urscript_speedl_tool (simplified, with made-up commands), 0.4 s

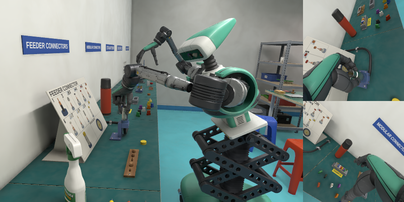R -20 87 1347, 0 100 -1, -100 0 -6, 96, tips 15 -12 123, 21 106 124, 4 106 125, -13 107 122, -28 104 102. L -109 281 926, 0 100 -3, 55 -2 -83, 18, tips 18 -30 124, 23 -64 125, 6 -63 125, -10 -41 59, -21 -40 54. Camera 1075, 1 24 97, 100 -5 0

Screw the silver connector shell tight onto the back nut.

right: speedl(in_tool([0.000, 0.000, 0.000, 0.00, 0.00, 0.00]), a=5)
right: rq_move(0)
right: set_thumb([0.000, 0.000, 0.000])
right: set_index([0.000, 0.000, 0.000])
right: set_middle([0.000, 0.000, 0.000])
right: set_ring([0.000, 0.000, 0.000])
right: set_little([0.000, 0.000, 0.000])
left: speedl(in_tool([0.002, -0.001, -0.001, 0.00, 0.00, 1.94]), a=5)
left: rq_move(246)
left: set_thumb([-0.002, 0.016, 0.006])
left: set_index([0.001, -0.007, 0.001])
left: set_middle([0.001, -0.005, 0.002])
left: set_ring([0.000, -0.001, -0.003])
left: set_little([-0.001, -0.002, -0.003])
